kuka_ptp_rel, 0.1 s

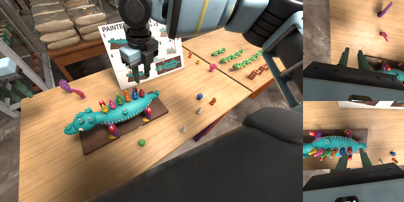R joints 134 31 -95 97 101 -91 47, 518 -127 186, 1 0 -100, 33 -95 0, 36. L joints 139 37 -112 76 -72 83 42, 611 280 163, 0 -1 -100, 12 -99 1, 27. Torso joints 364. Base. Camera 197 -29 477, 56 -24 -80, -39 -92 0

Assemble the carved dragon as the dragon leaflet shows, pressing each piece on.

R: PTP_REL {A1 0.20, A2 3.90, A3 -0.51, A4 6.41, A5 -0.26, A6 1.02, A7 1.92}
L: PTP_REL {A1 0.08, A2 0.03, A3 0.02, A4 0.06, A5 0.00, A6 0.04, A7 0.04}
